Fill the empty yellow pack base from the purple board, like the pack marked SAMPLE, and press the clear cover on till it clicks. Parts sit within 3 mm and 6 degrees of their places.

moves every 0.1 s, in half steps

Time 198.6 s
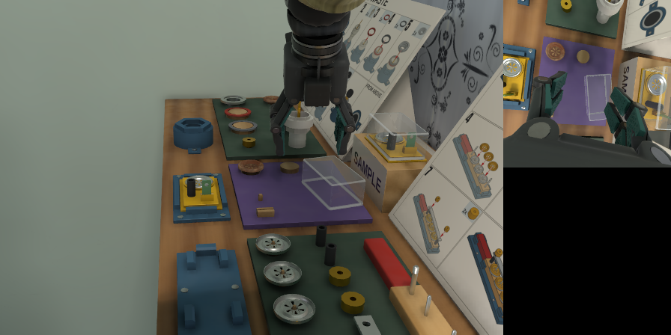C524 R524568432503594534600496502076e520479296

R535506510494464504500
R533510509494464504500
R527512508496466503500
R517514506497474501500
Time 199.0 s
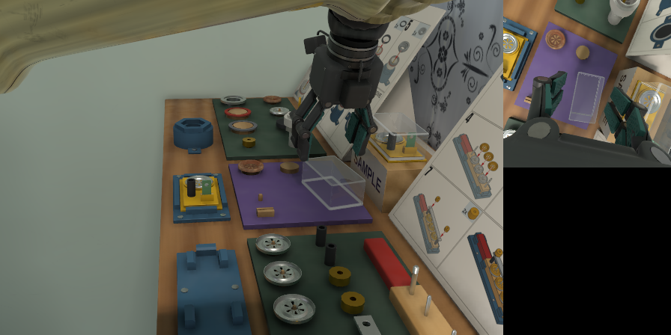C524 R530570434493595531597499526076e523490299

R509512504497484501500
R504506502498492499500
hold
hold
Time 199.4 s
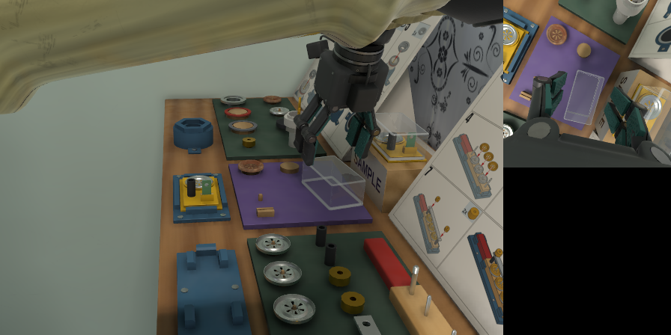C524 R532572434491595529594499533076e523493300

hold
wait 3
R500500500500500500486
hold
hold
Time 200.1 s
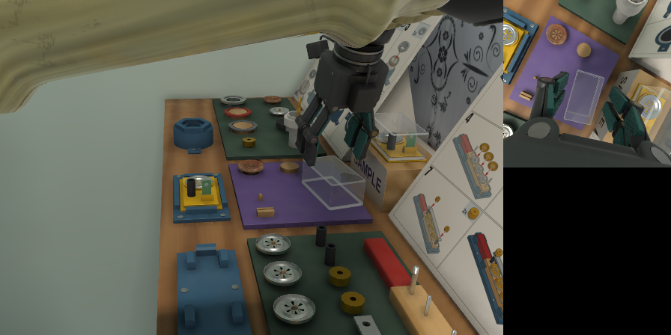C524 R532572434491595529594499533070e523493300

hold
R500508500
R501524498
R501536498
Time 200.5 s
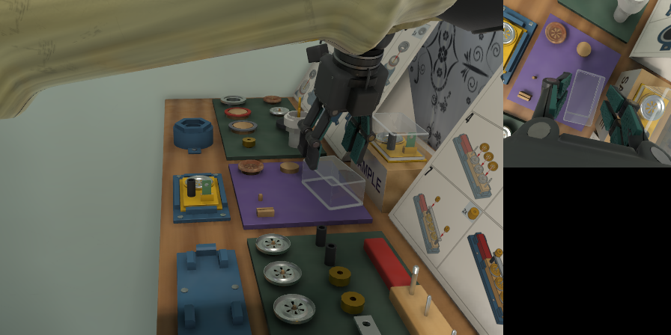C524 R532574434491595529594499533062e523494300

R501538498
R500534500
R500526500
R500516500
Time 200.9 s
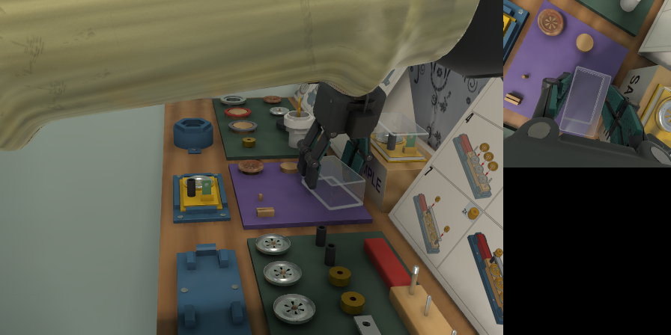C524 R532581434491595529594499533062e524498301

hold
hold
R498500499500500500487
hold
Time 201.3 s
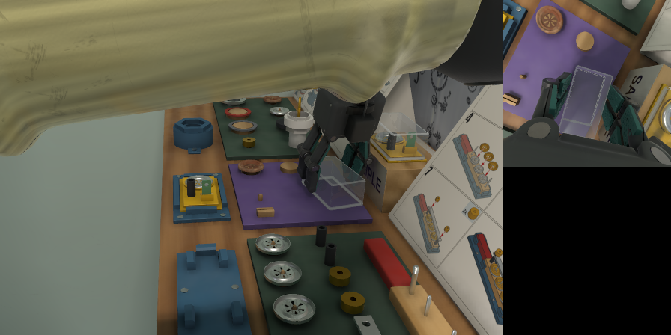C524 R532582434491595529594499533062e524498301

R500500500
hold
R500500500498500499493
hold
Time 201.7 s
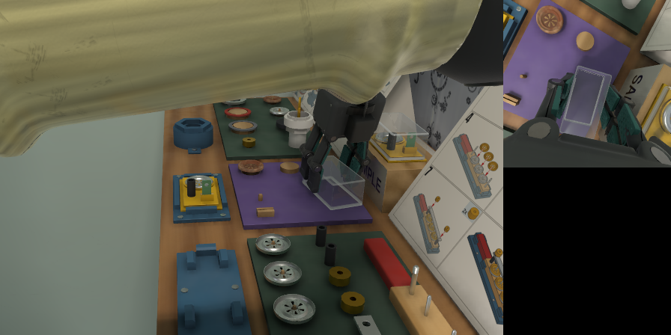C524 R532582434491595528594499533053e524498301

hold
R497482501500502500500
R493464501500502500505
R470450499500504500500
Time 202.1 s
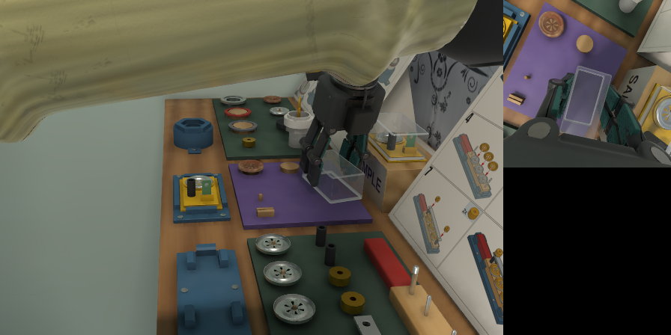C524 R531578434491596528595499532052e524496301

R446448497500508500500
R425454496500510500500
R410466493499510502500
R403480494499510502500
